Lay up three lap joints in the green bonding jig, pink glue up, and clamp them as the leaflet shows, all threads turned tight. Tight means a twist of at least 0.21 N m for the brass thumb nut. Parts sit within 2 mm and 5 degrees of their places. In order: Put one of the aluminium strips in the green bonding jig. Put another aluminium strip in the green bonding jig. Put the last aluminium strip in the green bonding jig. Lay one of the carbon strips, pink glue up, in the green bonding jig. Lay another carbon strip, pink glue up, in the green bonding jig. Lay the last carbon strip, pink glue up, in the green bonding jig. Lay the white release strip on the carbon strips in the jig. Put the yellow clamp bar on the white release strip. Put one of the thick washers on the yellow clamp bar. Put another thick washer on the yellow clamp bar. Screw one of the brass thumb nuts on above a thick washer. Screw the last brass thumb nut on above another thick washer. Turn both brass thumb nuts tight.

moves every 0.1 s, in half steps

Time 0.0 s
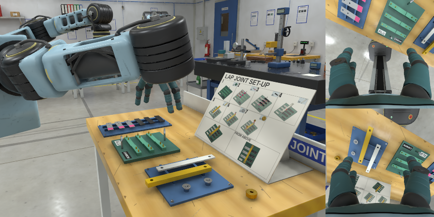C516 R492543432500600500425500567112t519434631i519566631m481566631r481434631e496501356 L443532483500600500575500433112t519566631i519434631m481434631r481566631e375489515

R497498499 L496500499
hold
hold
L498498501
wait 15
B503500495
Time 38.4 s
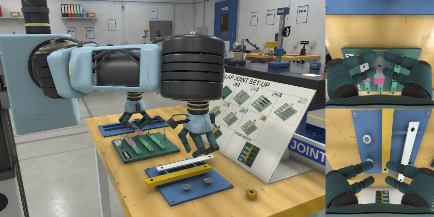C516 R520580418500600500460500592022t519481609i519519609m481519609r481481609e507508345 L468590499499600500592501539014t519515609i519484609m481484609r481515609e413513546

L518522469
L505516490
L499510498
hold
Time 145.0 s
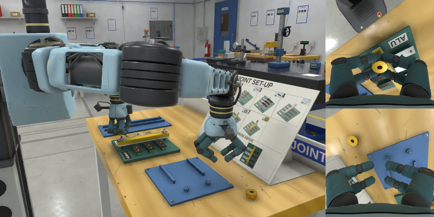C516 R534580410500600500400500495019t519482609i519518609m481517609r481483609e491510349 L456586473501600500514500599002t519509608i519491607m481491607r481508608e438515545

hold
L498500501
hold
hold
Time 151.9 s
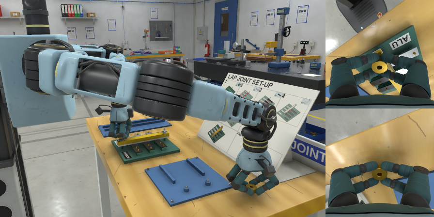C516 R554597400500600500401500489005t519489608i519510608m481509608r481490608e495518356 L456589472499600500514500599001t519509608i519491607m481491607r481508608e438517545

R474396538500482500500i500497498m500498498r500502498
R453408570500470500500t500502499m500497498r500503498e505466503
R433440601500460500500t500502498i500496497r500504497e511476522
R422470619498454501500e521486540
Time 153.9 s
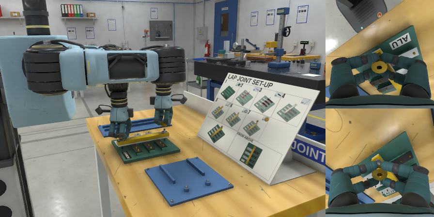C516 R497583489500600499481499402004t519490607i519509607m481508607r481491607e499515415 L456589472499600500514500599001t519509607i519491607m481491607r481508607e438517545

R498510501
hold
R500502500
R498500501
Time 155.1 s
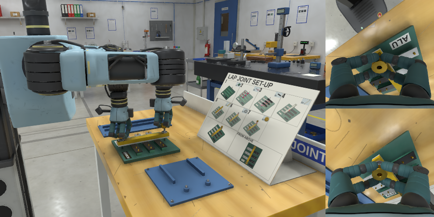C516 R496585490500600500481500402004t519490607i519509607m481508607r481491607e499516415 L456589472499600500514500599001t519509607i519491607m481491607r481508607e438517545

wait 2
R500500500
R501502502
R501504502
R500504500
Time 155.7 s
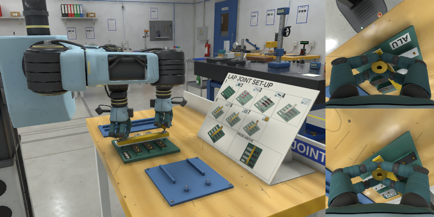C516 R497586490500600500481500402004t519490607i519509607m481508607r481491607e498516415 L456589472499600500514500599001t519509607i519491607m481491607r481508607e438517545

R500506500
R499508498
hold
hold
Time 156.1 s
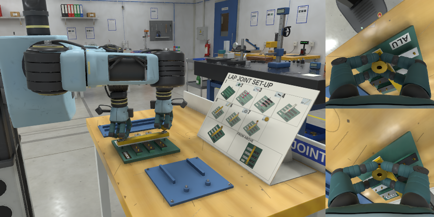C516 R497587490500600500481500402004t519490607i519509607m481508607r481491607e498517415 L456589472499600500514500599001t519509607i519491607m481491607r481508607e438517545

R498500501
hold
hold
R497502499
R497504499
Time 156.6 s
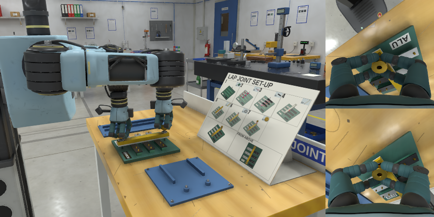C516 R497588490500600500481500402004t519490607i519509607m481508607r481491607e498517415 L456589472499600500514500599001t519509607i519491607m481491607r481508607e438517545

R497504499
R499504498500508500500
R497500499500548500500
R497500499500596500500e499502503
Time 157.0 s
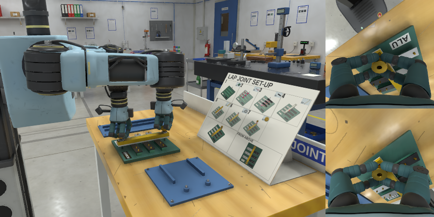C516 R497588490500600500473500404003t519490607i519509607m481508607r481491607e498518415 L456589472499600500514500599001t519509607i519491607m481491607r481508607e438517545

R497500499500628500500
R497500499500640500500e499498504
R497500499500642500500
R497500499500642500500
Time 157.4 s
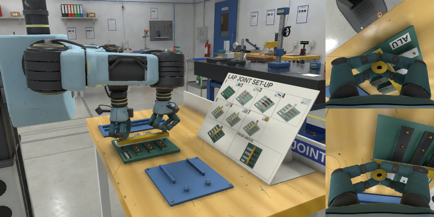C516 R497589490500600500411500454003t519490607i519508606m481508607r481491607e498517415 L456589472499600500514501599001t519509607i519491607m481491607r481508607e438517545

R499500498500642500500
R499500498500642500500e499498504 L498500501500506500500
R499500498500642500500 L498500501499548498500
R497500499500642500500i500498499 L498500501499594498500
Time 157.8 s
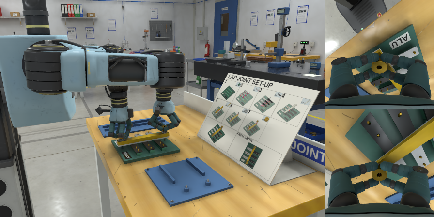C516 R497589490500600500407500538003t519490607i519508606m481508607r481491607e498518415 L456589472500600500521501598001t519509607i519491607m481491607r481508607e438517545

R497500499500642500500 L496500501500628500500
R497500499500644500500e499504503 L496500501500640500500e505476496
R497500499500644500500 L496500501500642500500
R497500499500642500500 L496500501499642498500
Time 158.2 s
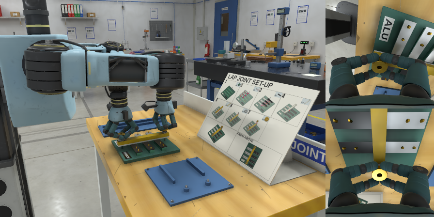C516 R497589490500600500460500592003t519490607i519509607m481508607r481492607e498518415 L456589472499600500579501561001t519509607i519491607m481491607r481508608e439513544

R497500499500642500500e500500500 L496500501499642498500
R497500499500642500500 L497500503500644500500
R497500499500642500500 L497500503500644500500e503482495
R497500499500642500500 L499500503500644500500
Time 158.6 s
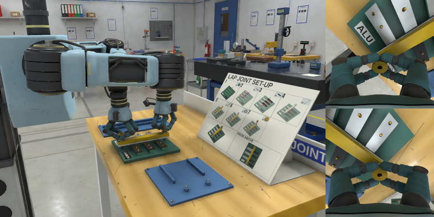C516 R497589490500600500554500584003t519490607i519509607m481508607r481492606e498519415 L456589472500600500595500469001t519509607i519492607m481491607r481508608e440510543

R497500499500642500500e500504500 L499500503498642501500e503478497
R497500499499642498500 L499500503498642501500
R497500499499642498500 L499500503500642500500
R497500499500642500500e500504500 L498500501499644498500
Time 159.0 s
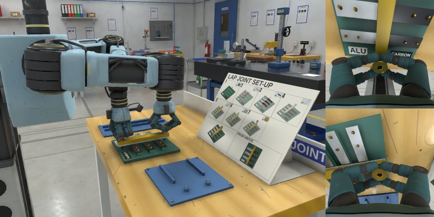C516 R497589490500600499599500513003t519490607i519509607m481508607r481492607e498519415 L456589472499600500538500407001t519509608i519492607m481491607r481508608e441507542

R497500499500644500500 L498500501499644498500
R497500499500644500500 L496500501498644501500
R497500499499642498500e500504500 L496500501498642501500e501484497
R497500499499634498500 L497500503498634501500
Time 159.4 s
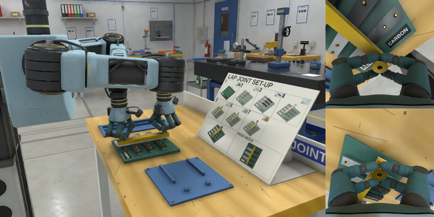C516 R497589490499600500580500440003t519490607i519509607m481508607r481492607e498520415 L456589472500600500463500407001t519509608i519492607m481491607r481508608e441505541

R498500501499594498500 L497500503500594500500
L496500501500550500500
hold
hold
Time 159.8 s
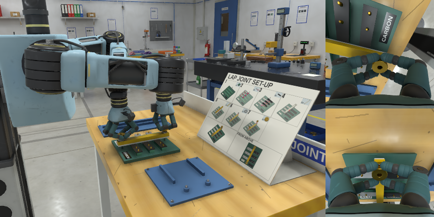C516 R497589490500600500540500408003t519490607i519508607m481508607r481492607e498521415 L456589472499600500422500438001t519509608i519492607m481491607r481508608e441503541

hold
L499500503499540498500
R497500499500498500500t500500501i500500499m500500499r500500499 L499500503499582498500
R497500499500494500500t500497501i500504501m500504501r500496501 L497498503500612500500
